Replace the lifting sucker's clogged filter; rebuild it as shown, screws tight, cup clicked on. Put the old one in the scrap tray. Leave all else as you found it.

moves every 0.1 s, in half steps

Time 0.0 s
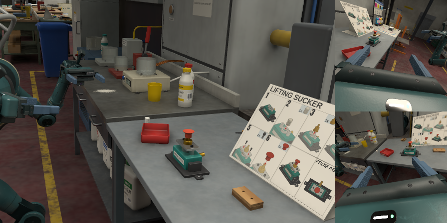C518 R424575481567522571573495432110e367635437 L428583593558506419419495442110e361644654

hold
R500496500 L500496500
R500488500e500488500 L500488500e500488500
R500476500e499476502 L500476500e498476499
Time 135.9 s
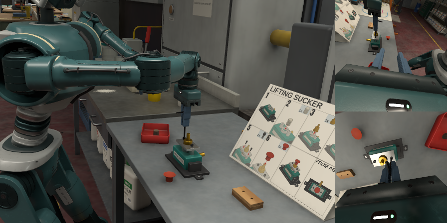C518 R520603531501600499468501595005e496544459 L486587573521535409403500477036e415532651

R501512503501612503500
R502512501501614503500
R502512501502614501500
R502512501500614500500
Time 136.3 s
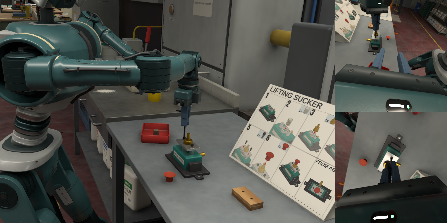C518 R520603531500600500549500587005e496544460 L486587573521535409403500477036e415532651

R503512502500616500500
R503512502500616500500
R504512500501614498500
R504512500501614498500
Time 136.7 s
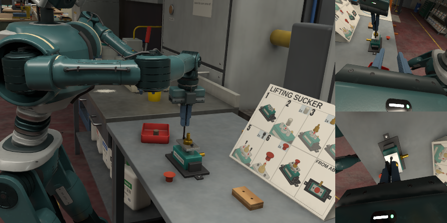C518 R520603531500600500598500519005e496543460 L486587573521535409403500477036e415532651

R504512500500614500500
R506512499500612500500
R506512499500614500500
R503508499500614500500
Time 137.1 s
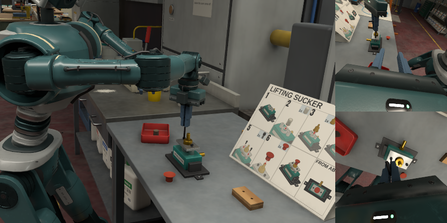C518 R521604531500600500579500439005e496543460 L487587573521535409403500477036e415532651

R503508499500614500500
R503504499500612500500
R503504499500612500500
R503504499500612500500
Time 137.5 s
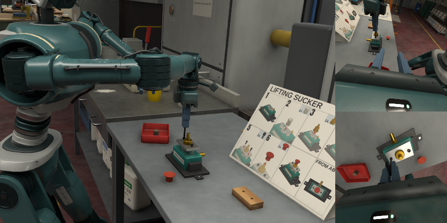C518 R521604531500600500507500400005e496542460 L487587573521535409403500477036e415532651

R501504498500614500500
R501504498500614500500
R501504498499612502500
R501504498499612502500
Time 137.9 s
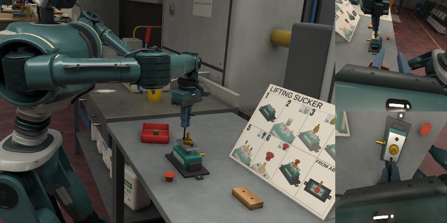C518 R521604531500600500429500429005e495541460 L487587573521535409403500477036e415532651

R501504498499614502500
R501504498500612500500
R500504500500606500500
R502504501500566500500
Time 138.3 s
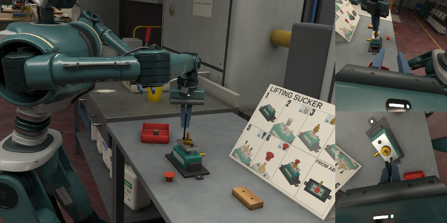C518 R521604531501600500400501499005e495540460 L487587573521535409403500477036e415532651

R503504499500524500500
hold
R503504499500502500500
hold
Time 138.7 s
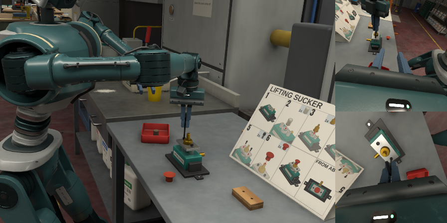C518 R521604531500600500400500504005e495540460 L487587573521535409403500477036e415532651

R502502501500498500500
R500494500500484500500
R500488500501462498500
R500488500501428498500
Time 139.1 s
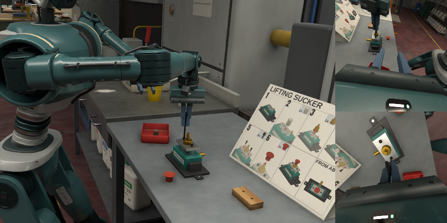C518 R521603531501600500402501483005e495540460 L487587573521535409403500477036e415532651

R503494499501398498500
R503500499498384499500
R502502501499382497500
R499500502501382498500
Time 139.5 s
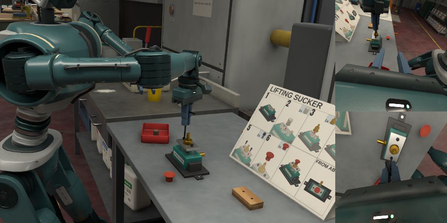C518 R521603531501600500449500414005e495541460 L487587573521535409403500477036e415532651

R500500500501382498500
R500500500499380497500
R499500502499380497500
R499500502500382500500
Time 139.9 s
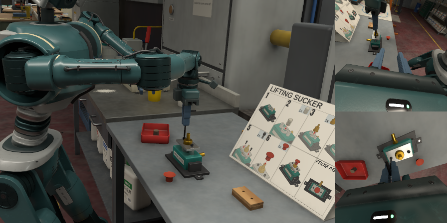C518 R521602531501600500536500407005e496542460 L487587573521535409403500477036e415532651

R500502500500382500500
R500502500501380498500
R499500502499382497500
R499500502499382497500
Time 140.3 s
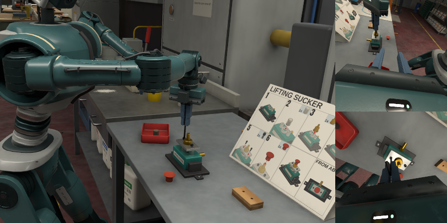C518 R521603531501600500595499470005e496543460 L487587573521535409403500477036e415532651

R499500502500380500500
R500500500500380500500
R498500499501382498500
R498500499501382498500
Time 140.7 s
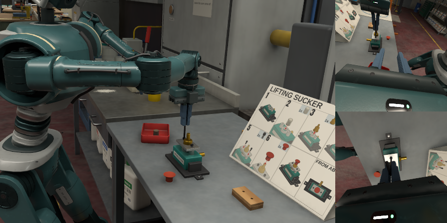C518 R520603531501600500583499556005e496544460 L487587573521535409403500477036e415532651

R501500498500382500500
R501500498498382499500
R498500499499380497500
R498500499501380498500
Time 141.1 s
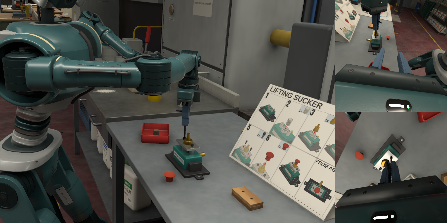C518 R520603531501600500507500600005e496545459 L487587573521535409403500477036e415532651

R501502498500386500500
R501502498500412500500
R500502500500442500500
R500506500500470500500e500498500
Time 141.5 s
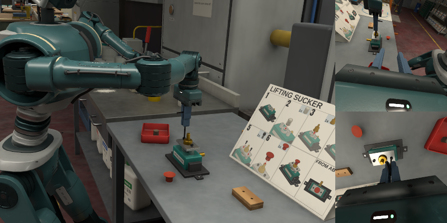C518 R521603531500600500451500587005e496546459 L487587573521535409403500477036e415532651

R500512500
R500510500
R500506500498508499500
R500504500498550499500
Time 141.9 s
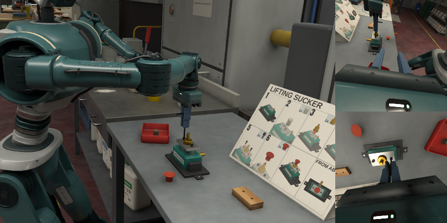C518 R520604531500600500455500589005e496546459 L487587573521535409403500477036e415531651

R500504500500594500500
R500504500500614500500
R502504501499616502500
R503504499499618502500
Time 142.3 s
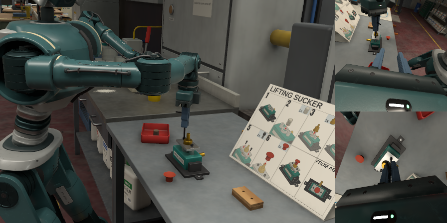C518 R520604531500600500536500593005e496545460 L487587573521535409403500477036e415531651

R503504499502618501500
R501504498500618500500
R503504499500620500500
R503504499499618502500
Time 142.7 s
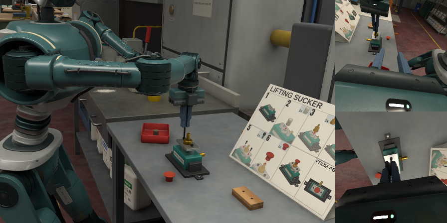C518 R521604532500600500595500532005e496545460 L487587573521535409403500477036e415531651

R503504499500618500500
R501504498500620500500
R501504498500620500500
R503504499499618502500e499490502
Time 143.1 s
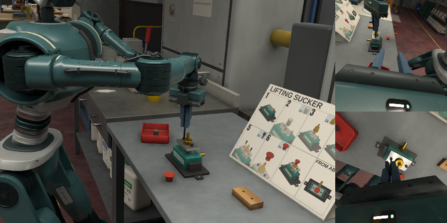C518 R521604531501600501585500447005e496545459 L487587573521535409403500477036e415531651

R503504499499618502500
R501504498499618502500
R501504498499616502500
R501504498499616502500
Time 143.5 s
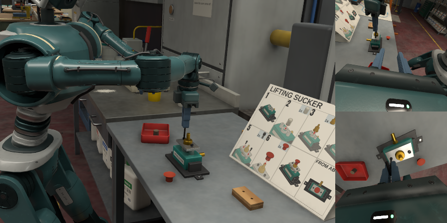C518 R521604531500600500513500401005e496543460 L487587573521535409403500477036e415532651

R501504498499618502500
R501504498500618500500
R501504498500618500500
R501504498499618502500
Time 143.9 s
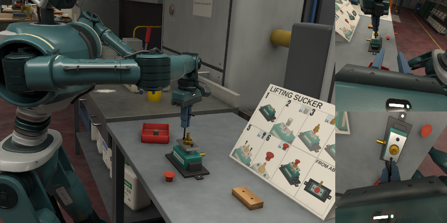C518 R521604531501600501441501419005e496542459 L487587573521535409403500477036e415532651

R501504498499618502500
R500504500499620502500
R500504500499610502500
R500504500500570500500
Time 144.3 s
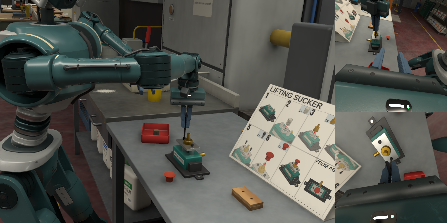C518 R521604531500600500400500498005e495541460 L487587573521535409403500477036e415532651

R500504500500526500500
hold
hold
R501496498500484500500
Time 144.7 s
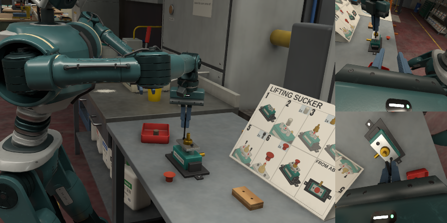C518 R521604531500600500400500502005e495541460 L487587573521535409403500477036e415532651

R501488498500462500500
R503488499501430498500
R502494501499398497500
R500500500499384497500
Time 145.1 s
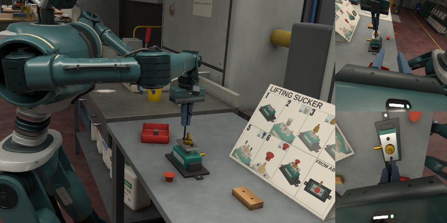C518 R521603531501600500417501444005e495541459 L487587573521535409403500477036e415532651

R502500501500382500500
R502500501500382500500
R499500502501382498500
R499500502501382498500
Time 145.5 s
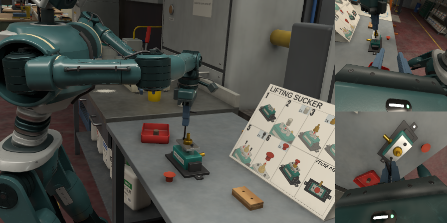C518 R521603531500600500492500400005e496543460 L487587573521535409403500477036e415532651

R500500500499380497500
R500502500499380497500
R499502502501382498500
R499500502500382500500
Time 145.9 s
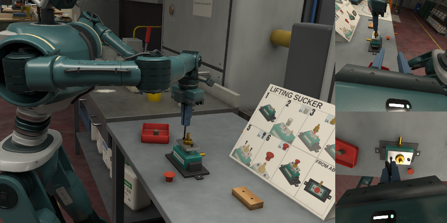C518 R521603531501600500573500431005e496544460 L487587573521535409403500477036e415532651

R500500500500382500500
R499500502501380498500
R500500500501382498500
R498500499501382498500
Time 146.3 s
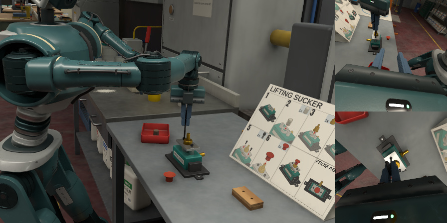C518 R521603532500600500600500503005e496545460 L487587573521535409403500477036e415532651

R498500499501382498500
R498500499498382499500
R500500500498382499500
R500500500501380498500
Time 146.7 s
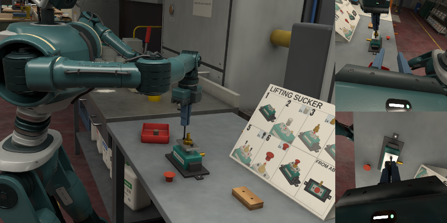C518 R521603531500600500550500587005e496545460 L487587573521535409403500477036e415532651

R499500497501382498500
R499500497498382499500
R500500500498386499500
R499502502500410500500
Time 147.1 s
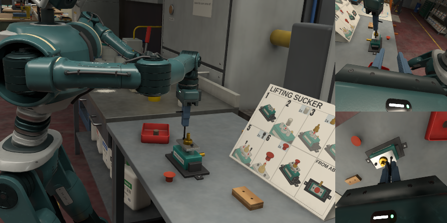C518 R520603531500600500468500595005e496546459 L487587573521535409403500477036e415532651

R500504500500440500500
R501508498500470500500
R500512500
hold
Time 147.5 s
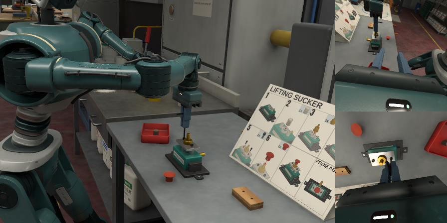C518 R520604531500600500449500586005e496547459 L487587573521535409403500477036e415532651

R501504498500508500500
R501504498500548500500
R500504500500594500500
R500504500499614502500
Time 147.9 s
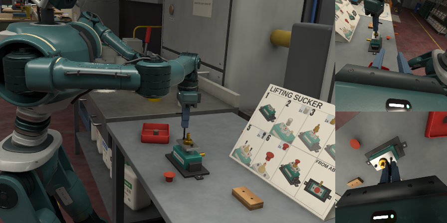C518 R520604531501600500493500600005e496547459 L487587573521535409403500477036e415532651

R502504501499618502500
R502504501499618502500e501494503
R503504499500618500500
R501504498500616500500
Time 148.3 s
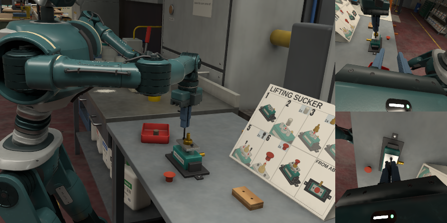C518 R520604531500600500572500569005e496546460 L487587573521535409403500477036e415531651

R503504499500618500500
R503504499499618502500
R503504499499618502500
R501504498500618500500
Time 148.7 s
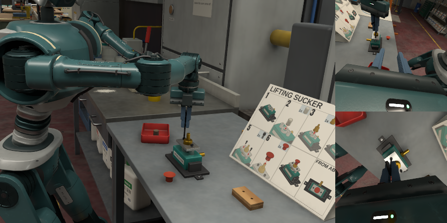C518 R521604532500600500599500487005e496546460 L487587573521535409403500477036e415531651

R501504498500616500500
R503504499499616502500
R503504499499616502500
R501504498499616502500
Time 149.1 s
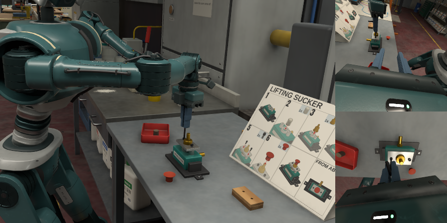C518 R521604531500600500554500416005e496546460 L487587573521535409403500477036e415531651

R501504498500616500500
R501504498499618502500
R501504498499618502500
R501504498499618502500
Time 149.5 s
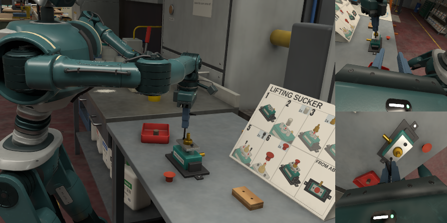C518 R521604531500600500469501405005e496545459 L487587573521535409403500477036e415531651

R501504498499618502500
R501504498499618502500
R501504498499616502500
R500504500499616502500
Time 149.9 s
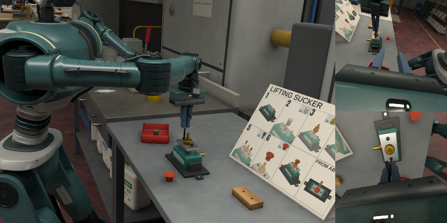C518 R521604531500600501407500463005e496545459 L487587573521535409403500477036e415531651

R500504500499610502500e498488499
R500504500498568499500 Le497500501
Re500502500
R501504498500504500500
